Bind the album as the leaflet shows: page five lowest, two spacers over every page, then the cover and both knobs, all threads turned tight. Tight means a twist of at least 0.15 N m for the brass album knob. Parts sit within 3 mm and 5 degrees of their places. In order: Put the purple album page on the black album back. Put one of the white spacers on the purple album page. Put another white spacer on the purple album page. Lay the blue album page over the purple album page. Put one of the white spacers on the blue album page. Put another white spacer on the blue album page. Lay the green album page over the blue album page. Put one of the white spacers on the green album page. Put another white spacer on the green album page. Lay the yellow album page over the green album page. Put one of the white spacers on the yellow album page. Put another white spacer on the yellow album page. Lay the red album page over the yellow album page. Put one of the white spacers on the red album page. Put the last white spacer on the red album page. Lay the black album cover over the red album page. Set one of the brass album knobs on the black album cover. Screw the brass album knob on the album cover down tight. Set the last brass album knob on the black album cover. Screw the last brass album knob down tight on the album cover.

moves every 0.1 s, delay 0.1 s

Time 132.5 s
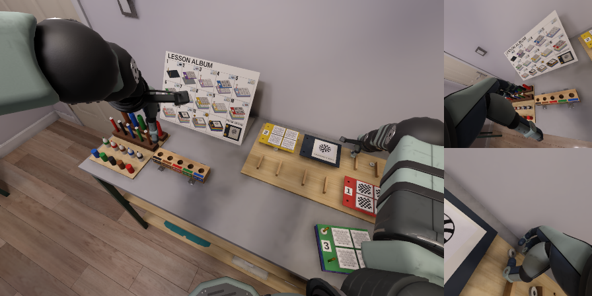C552 R634663378503600505557495582019t514518590i514562591m505537562r492533555e589572308 L462577329500600500522500402080t513510603i518411604m503411605r489410602e429509251

R499503498
hold
Rt500499501
R500501499t500499502
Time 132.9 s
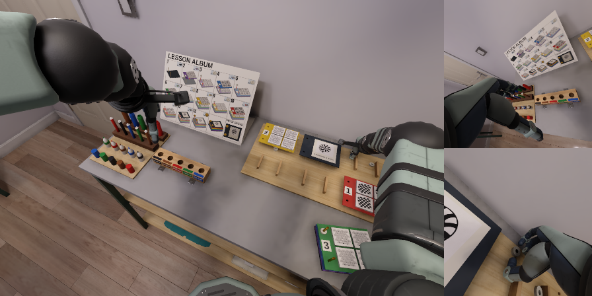C551 R634663378503600505557494582018t514518589i514562591m505537562r492533555e589573309 L462577330500600501522500402080t513510603i518411604m503411605r489410602e429509251

hold
Rt500501501i500498500
Rt501504500i500495500
Rt501508500i501492500
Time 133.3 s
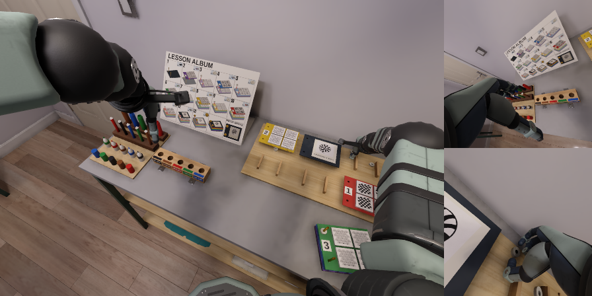C551 R635663378502600505557494582018t513518590i514561591m505537562r492533555e589573309 L462577330500600500522500402080t513510603i518411604m503411605r489410602e429509251

Rt501509500i500495500
Rt501507501i501495500
Rt500500501i500496500
Rt500499501
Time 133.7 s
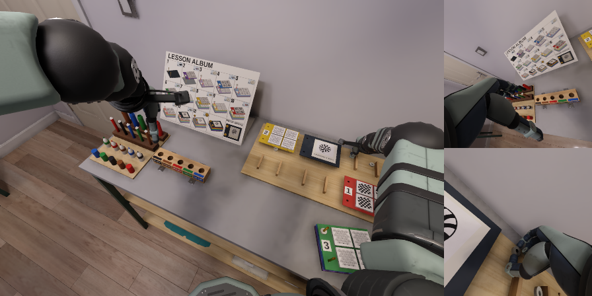C551 R635663378503600505557494582007t514526590i515554591m505537562r492533555e589573309 L462577330500600500522500402080t513510603i518411604m503411605r489410602e429509251

Rt500496500i500499499
Rt500499500i500498499m500500498r500501498
Rm500500497r500500497
Rt500502500i500496499
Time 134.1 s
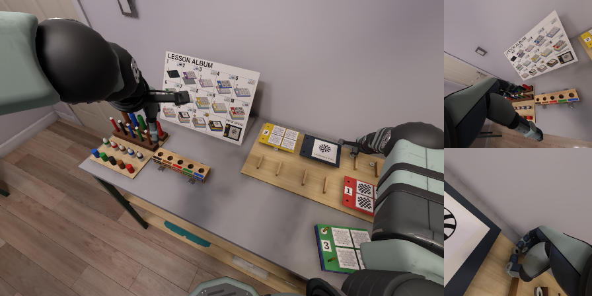C551 R635663378503600505557494582007t514525589i515553591m505537561r492534554e589573309 L462577330500600500522500402080t513510603i518411604m503411605r489410602e429509251

Rm500500497r500500498
Rr500500498
Ri501496499m500500497r500500498
Rt501502500r500500498
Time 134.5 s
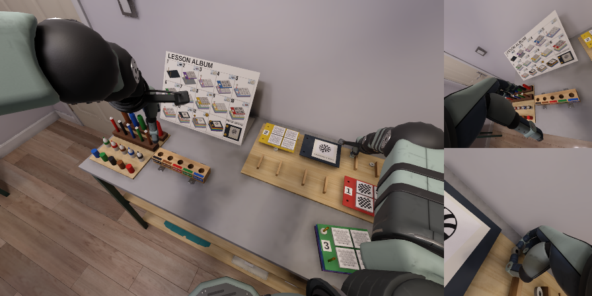C551 R635663378503600505557494582006t514526589i515552591m505537557r492534551e589573309 L462577330500600500522500402080t513510603i518411604m503411605r489410602e429509251

Rm500500498r500499499
hold
Ri500496499
Rr500499500
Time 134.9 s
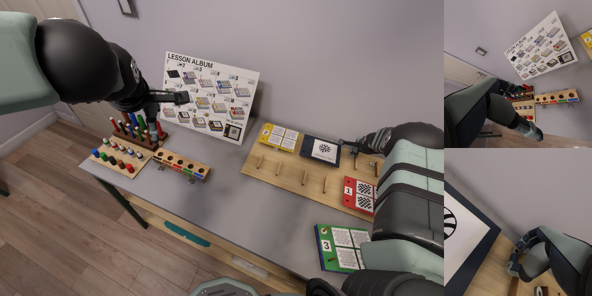C551 R635663378503600505557494582006t515526589i515552591m505537555r492533550e589573309 L462577330500600500522500402080t513510603i518411604m503411605r489410602e429509251

hold
Ri501497499
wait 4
R499496498
R499491498
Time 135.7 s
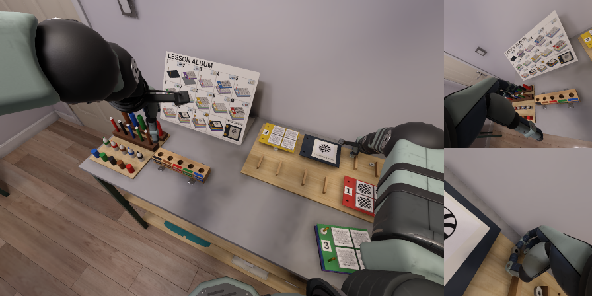C551 R634663378502600505557494582006t515526590i516552591m505537555r492532550e589572308 L462577330500600500522500402080t513510603i518411604m503411605r489410602e429509251

R499484499
R498478499
R498475499
R499476498
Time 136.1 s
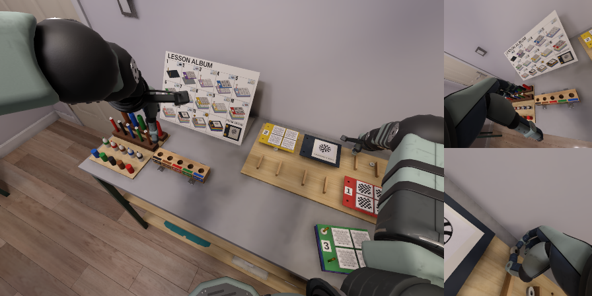C551 R634656378503600505557494582006t515526590i516551591m505537555r492532550e589565308 L462577329500600500522500402080t513510603i518411604m503411605r489410602e429509251

R500485498
hold
hold
hold
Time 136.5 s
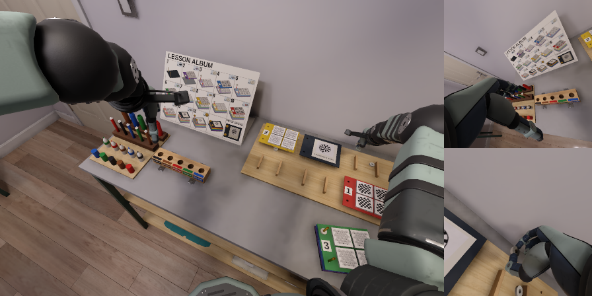C551 R634651378503600505557494582006t515526590i516551591m505537555r492532550e589562307 L462577330500600500522500402080t513510603i518411604m503411605r489410602e429509251

R499498499
B493502500
B481505500
B468508500
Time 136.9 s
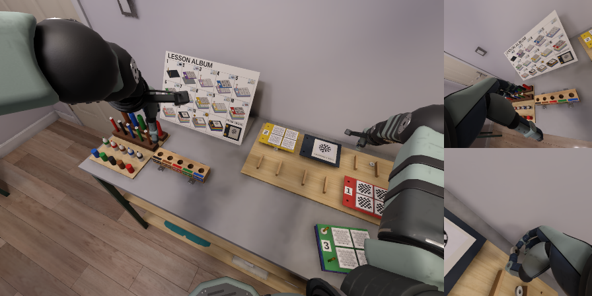C552 R634652377503600504557495582006t515526590i516551591m505537555r492532550e589561303 L462577329500600500522500402080t513510603i518411604m503411605r489410602e429509247

B457510500
B449512500
B444513499
B441514499
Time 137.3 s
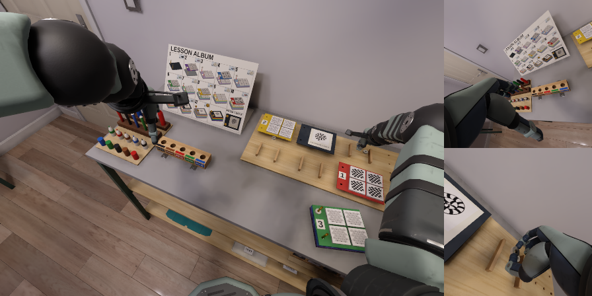C551 R635651377503600505557494582006t515526590i516551591m505537555r492532550e589561303 L462576329500600501522501402080t513510603i518411604m503411605r489410602e429509247

B442514500
B447513500
B454511500
B464508500
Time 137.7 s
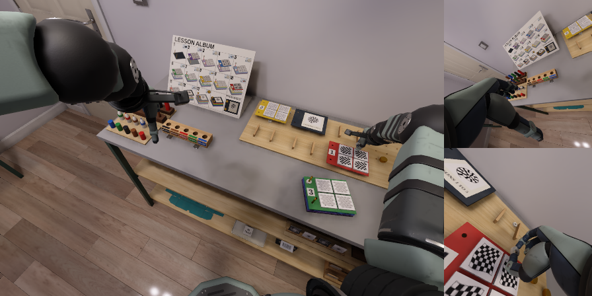C551 R634651378503600505557494582006t515526590i516551591m505537555r492532550e589562306 L462577330500600501522501402080t513510603i518411604m503411605r489410602e429510250

B476506500
B489503499
hold
hold
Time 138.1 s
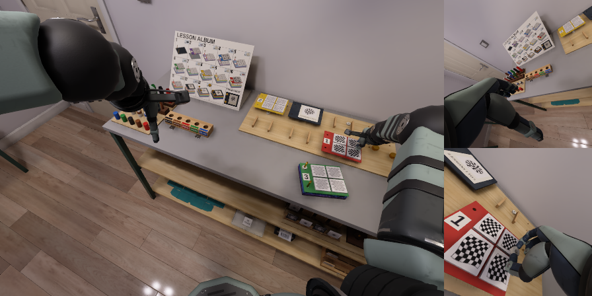C551 R634651379503600505557494582006t515526590i516551591m505537555r492532550e589562309 L462577330500600501522501402080t513510603i518411604m503411605r489410602e429510253

hold
hold
hold
hold
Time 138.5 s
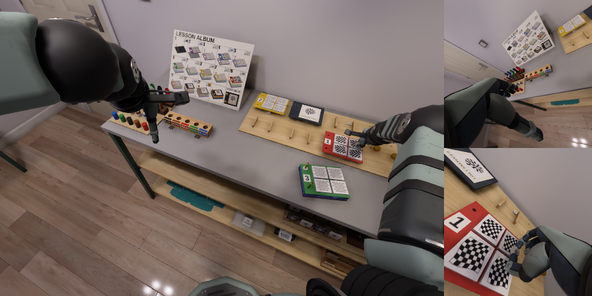C552 R634651378503600505557495582006t515526590i516551591m505537555r492532550e589561306 L462577329500600500522500402080t513510603i518411604m503411605r489410602e429509250

hold
hold
R490498492500498500500
R479496483500496500500 L499499498
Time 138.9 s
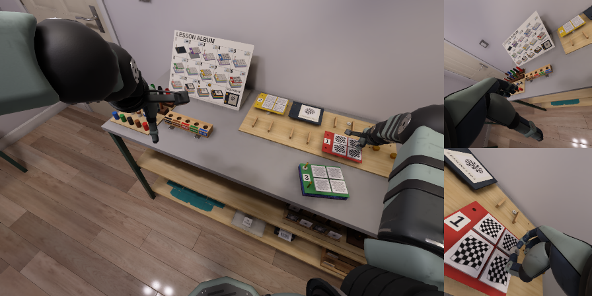C552 R634652377503600505557494582006t515526590i516551591m505537555r492532550e589560306 L462577330500600500522500402080t513510603i518411604m503411605r489410602e429509251

R471494477500494500500
R466494474499493500500
R463495472499491500500
R462496470499490500500
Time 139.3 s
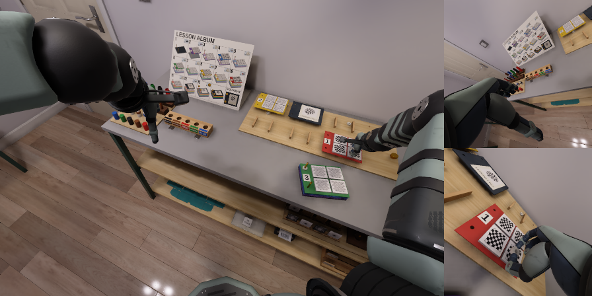C551 R621650368502600505548495587006t515526590i516551591m505537555r492532550e585547304 L462577329500600500522500402080t513510603i518411604m503411605r489410602e429509251

R461495470498490501500
R461495470498490501500
R461495470499489501500
R461495470499489501500
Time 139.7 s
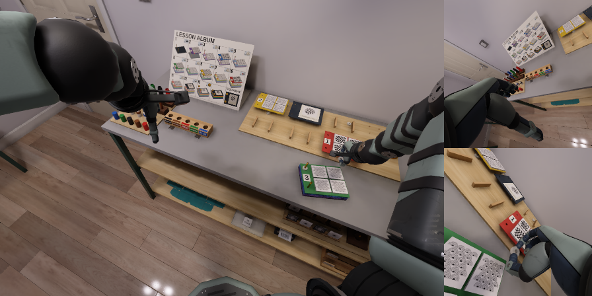C551 R604648354501600503534497594006t515526590i516551591m505537555r492532550e582538301 L462577329500600500522500402080t513510603i518411604m503411605r489410602e429509251

R461496470499490500500
R462497470499490500500
R465498473498491501500
R469499477499493501500
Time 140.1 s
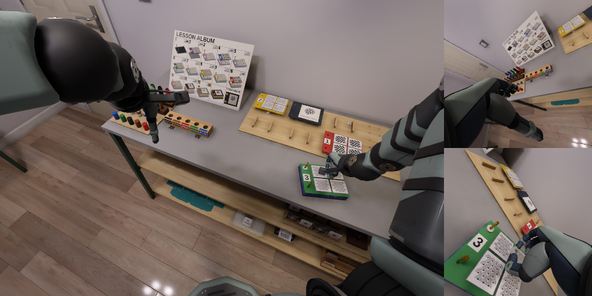C551 R588647341501600502519498598006t515526590i516551591m505537555r492532550e578532299 L462577330500600500522500402080t513510603i518411604m503411605r489410602e429509251

R475499481499495500500
R481499485499496500500
R489499491
hold
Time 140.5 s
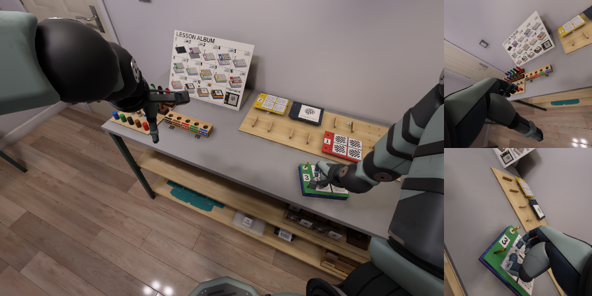C551 R578647334501600500511500599006t515526590i516551591m505537555r492532550e576531299 L462577330500600500522500402080t513510603i518411604m503411605r489410602e429509251

hold
hold
hold
R496500501501500500500
R493501503
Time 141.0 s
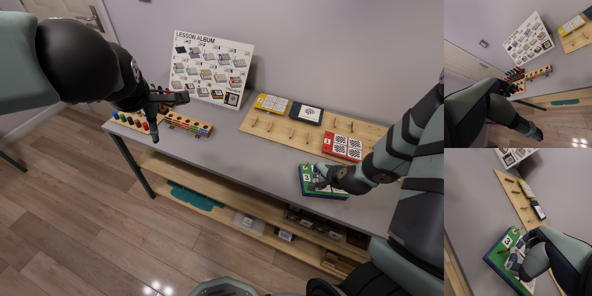C551 R577647334501600501511499599006t515526590i516551591m505537555r492532550e575531299 L462577330500600500522500402080t513510603i518411604m503411605r489410602e429509251

R495503502501500501500
R499504500
R500505499
R500507499
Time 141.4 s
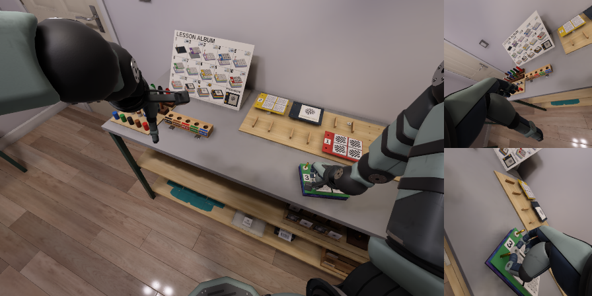C551 R576649335500600502511498599006t515526590i516551591m505537555r492532550e576533300 L462577330500600500522500402080t513510603i518411604m503411605r489410602e429509251

R500511499
R499514499
R499515499
R500514499
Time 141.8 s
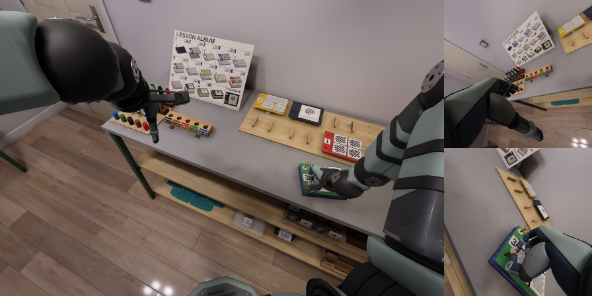C551 R576655335500600502511499599006t515525590i516551591m505537555r492532550e578539304 L462577330500600500522500402080t513510603i518411604m503411605r489410602e429509251

R500511499
R499507499
R499503499
R500500499500500499500
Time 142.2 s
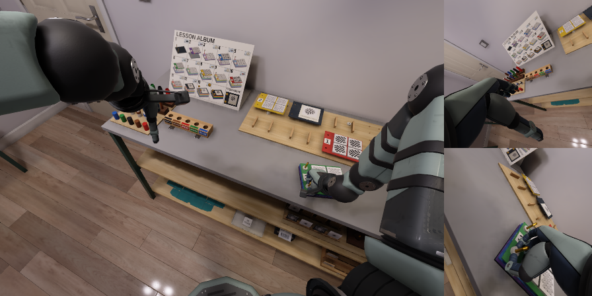C551 R576659335500600502511498599006t515525590i516551591m505537555r492532550e578543306 L462577330500600500522500402080t513510603i518411604m503411605r489410602e429509251

hold
hold
hold
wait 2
R500500498
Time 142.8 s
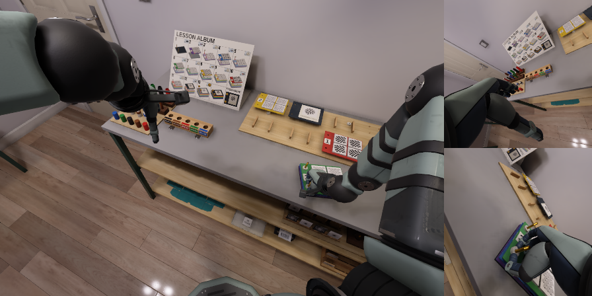C551 R576659335500600502511498599006t515525590i516551591m505537555r492532550e578542306 L462577330500600500522500402080t513510603i518411604m503411605r489410602e429509251

hold
hold
Ri500498499
Rt500501500i500499500
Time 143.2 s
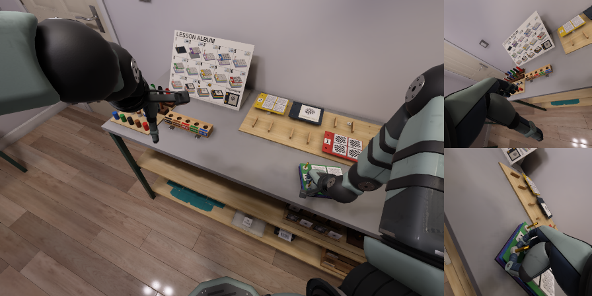C551 R576659335500600502511498599006t515525590i516551591m505537555r492532550e578543306 L462577330500600500522500402080t513510603i518411604m503411605r489410602e429509251

Rt500499500i500501500
hold
Rt500499500i500501500
Rt500498500i500501500
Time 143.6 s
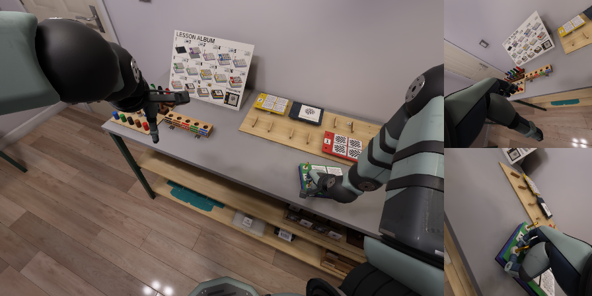C551 R576659335500600502511498599007t515524590i516552591m505537555r492532550e578543306 L462577330500600500522500402080t513510603i518411604m503411605r489410602e429509251

Rt500496500i500504500
Rt499494501i499508500m500500502r500500502
Rt498494501i498508501m500500505r500501504
Rt498495501i498507501m500500505
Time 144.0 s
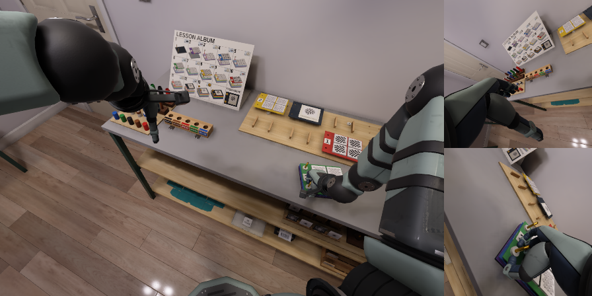C551 R576659335500600502511498599016t514519590i515559591m505536557r492532552e578543306 L462577330500600500522500402080t513510603i518411604m503411605r489410602e429509251

Rm500500504r500501503
Rt500501500i499500500m500500503r500501502
Rt501507499i501493499m500500501r500501500
Rt501514496i502487496m500500498r500501498
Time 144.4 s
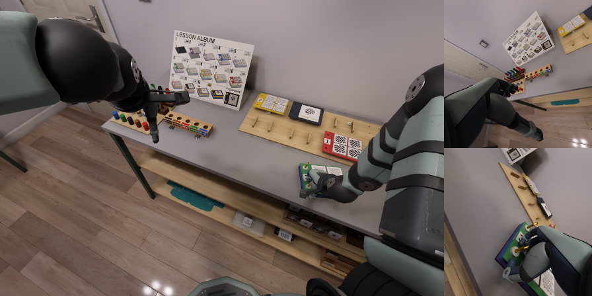C551 R576659335500600502511498599016t514519590i514559591m505536561r492534554e578543306 L462577330500600500522500402080t513510603i518411604m503411605r489410602e429509251

Rt502517494i503484493
R499497499t500494501i499507502m500500502r500500502
R499488499t499487502i498514503m500500502
R500479499t499485502i498516503m500500502
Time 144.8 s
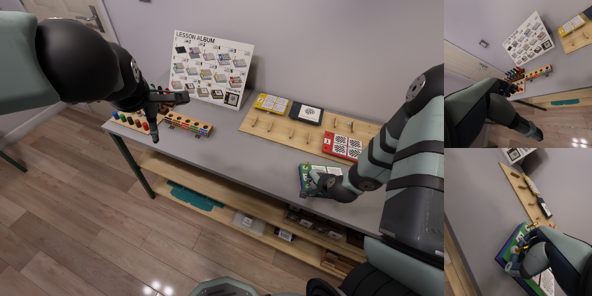C551 R576656335500600502511498599019t514517590i514562591m505536562r492534555e577541305 L462577329500600500522500402080t513510603i518411604m503411605r489410602e429509251

R499473499t499493501i499506501
R499472499t500499500i500499500
R499475499t500502500
R500480499
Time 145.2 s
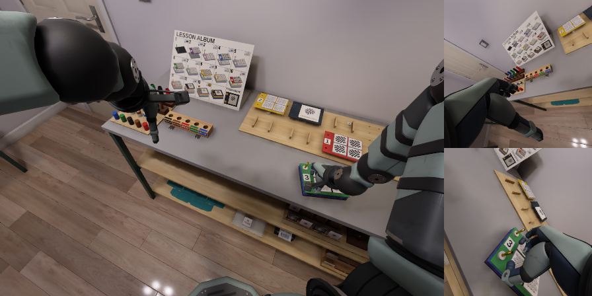C551 R576646335500600502511498599024t513514591i513564592m505536562r492534555e575530299 L462577330500600500522500402080t513510603i518411604m503411605r489410602e429509251

R500489499
hold
hold
B501499501
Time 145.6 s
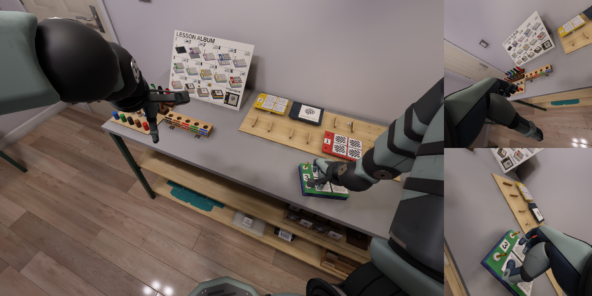C551 R576643335500600501511499599023t513515591i513564592m505536562r492534555e574528297 L462577330500600500522500402080t513510603i518411604m503411605r489410602e429509251

B504493508
B510482522
R501500501 B517470536
B523460548
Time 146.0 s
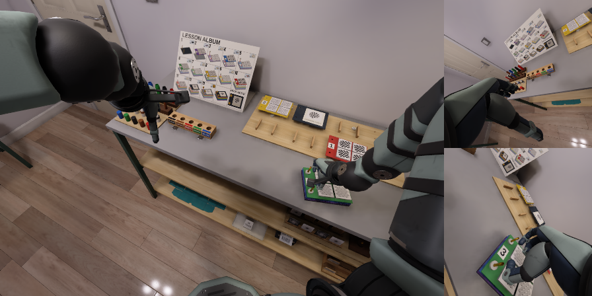C551 R577643336501600502511498599022t513515591i513564592m505536562r492534555e575528299 L462577330501600501522501402080t513510603i518411604m503411605r489410602e431510253

B527453556
B530450561
B529451560
B527455555
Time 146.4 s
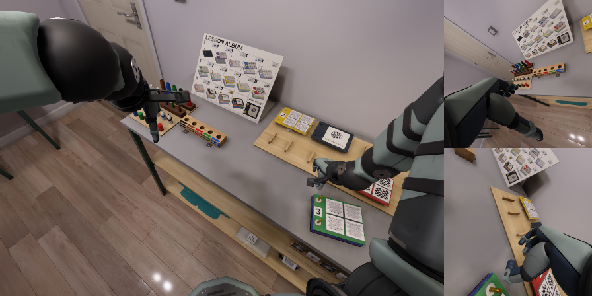C551 R576644335500600501511499599022t513515591i513564592m505536562r492534555e573528297 L461577330500600500522500402080t513510603i518411604m503411605r489410602e428509251

B522462546
B516472534
B509484520
hold
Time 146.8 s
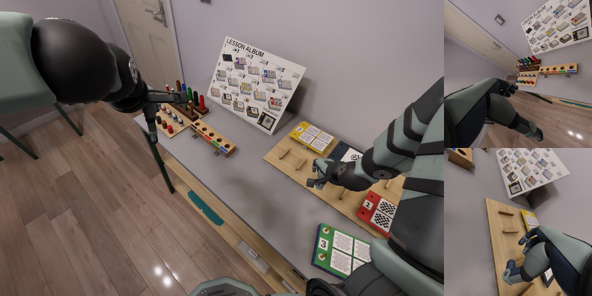C552 R575644334500600501511499599022t513515591i513564592m505536562r492534555e572527295 L461577329500600500522500402080t513510603i518411604m503411605r489410602e427509249

hold
hold
hold
hold
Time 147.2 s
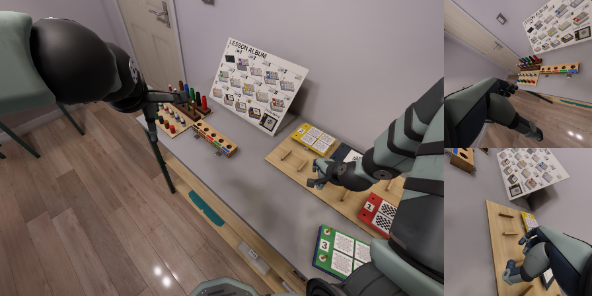C551 R576643335501600502511498599022t513515591i513564592m505536562r492534555e575528298 L462577330500600501522501402080t513510603i518411604m503411605r489410602e430509252

hold
hold
hold
hold
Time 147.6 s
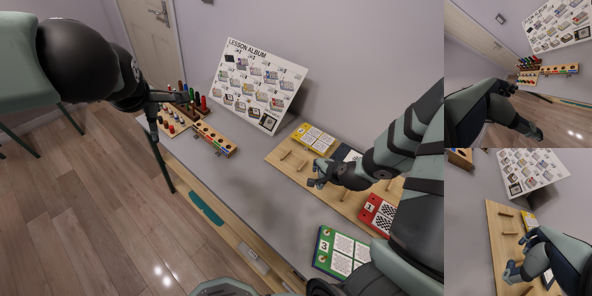C551 R576643335500600501511498599022t513515591i513564592m505536562r492534555e574528297 L462577329500600500522500402080t513510603i518411604m503411605r489410602e429509251

hold
R505500511500503500500
R510501523500507500500
R513502531500510500500
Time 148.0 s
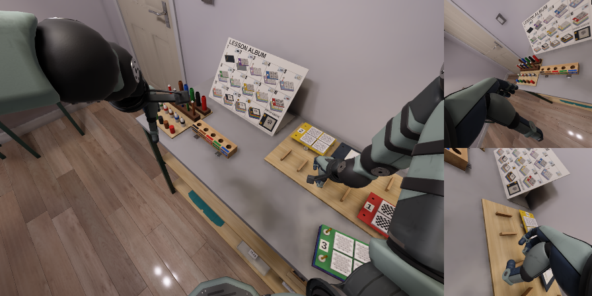C551 R578644340500600501516498599022t513515591i513564592m505536562r492534555e572529299 L462577330500600500522500402080t513510603i518411604m503411605r489410602e429509251

R515502537500512500500
R517502541500514500500
R518501543500516500500
R519501543500517499500
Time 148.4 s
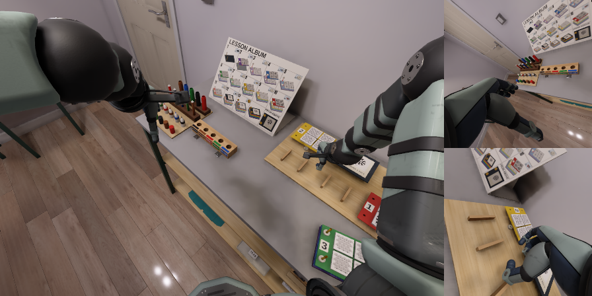C551 R586645358500600501537499593022t513515591i513564592m505536562r492534555e567535305 L462577330500600500522500402080t513510603i518411604m503411605r489410602e429509251

R519502543501517499500
R518502544501517500500
R518502543500516500500
R517501539500514499500
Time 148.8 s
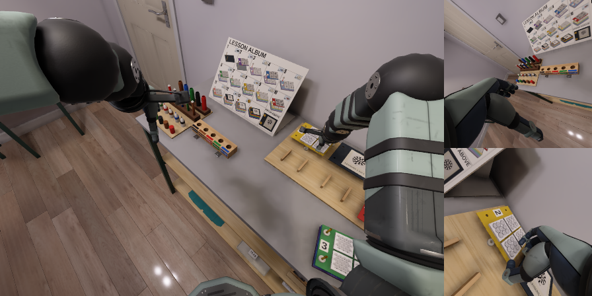C551 R594646378500600500560500580022t513515591i513564592m505536562r492534555e565546312 L462577329500600500522500402080t513510603i518411604m503411605r489410602e429509251

R515500535501512499500
R511500528501509500500
R509499520501506500500
R505498511
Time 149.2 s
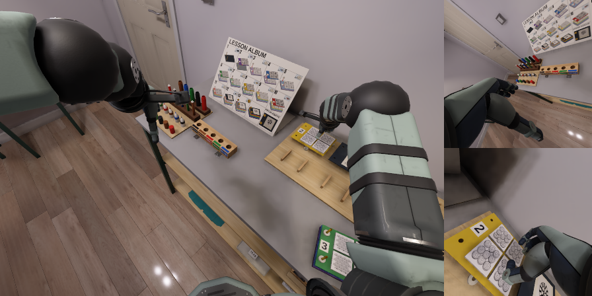C552 R600647391500600501571500571022t513515591i513564592m505536562r492534555e564559316 L462577329500600500522500402080t513510603i518411604m503411605r489410602e429509250

hold
hold
hold
hold
